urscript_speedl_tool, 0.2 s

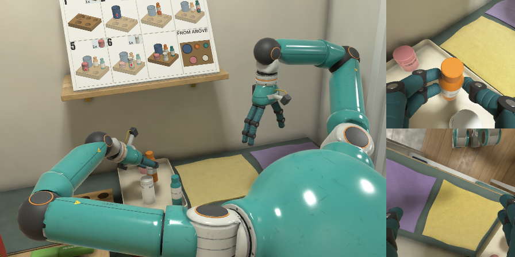R 183 479 1004, 0 100 0, -77 0 -64, 126, tips 0 -75 146, 12 74 147, -12 74 147. L -172 591 1042, 44 64 63, 82 -1 -57, 25, tips 0 22 145, 12 -20 147, -12 -20 146. Base. Camera 703, -2 42 91, 100 6 0

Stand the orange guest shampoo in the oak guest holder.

speedl(in_tool([0.000, 0.000, 0.000, 0.00, 0.00, 0.00]), a=5) # right
rq_move(0) # right
set_thumb([0.000, 0.000, 0.000]) # right
set_index([0.000, 0.000, 0.000]) # right
set_middle([0.000, 0.000, 0.000]) # right
speedl(in_tool([0.023, -0.075, -0.049, 0.52, 0.00, -0.44]), a=5) # left
rq_move(234) # left
set_thumb([0.000, 0.000, 0.000]) # left
set_index([0.000, 0.000, 0.000]) # left
set_middle([0.000, 0.000, 0.000]) # left
set_base([0.000, 0.000, 0.00])
